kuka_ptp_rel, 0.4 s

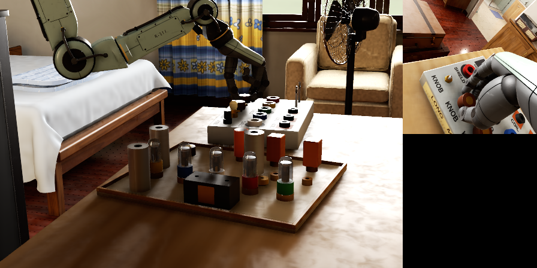R joints -29 9 105 1 -78 -2, 542 287 78, -1 -1 -100, 85 53 -2, 23, tips 19 35 148, 31 77 150, 8 77 149, -13 52 68. Torso joints 708. Camera 911 -1252 433, -29 91 -28, 95 30 -2

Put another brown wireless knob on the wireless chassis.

PTP_REL {A1 -0.01, A2 0.05, A3 0.17, A4 -0.01, A5 -0.21, A6 0.02}
GRIP(26.2)
SET_thumb({thumb_x -1.0, thumb_y -11.2, thumb_z 2.1})
SET_index({index_x 1.1, index_y 7.3, index_z 1.2})
SET_middle({middle_x 0.0, middle_y 5.2, middle_z 1.2})
